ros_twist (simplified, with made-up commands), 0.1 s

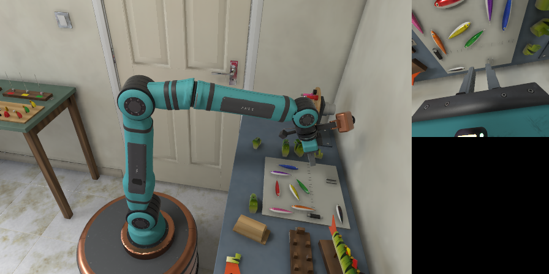R 733 131 155, 33 7 -94, -11 99 3, 24. Base. Camera 518 -733 875, -18 77 -61, 97 22 0

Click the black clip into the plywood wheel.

twist: {linear: {x: 0.041, y: -0.264, z: -0.140}, angular: {x: -0.03, y: -0.01, z: -0.17}}
gripper: {position: 0.024}
cmd_vel: {linear: {x: 0.000, y: 0.000}, angular: {z: 0.00}}
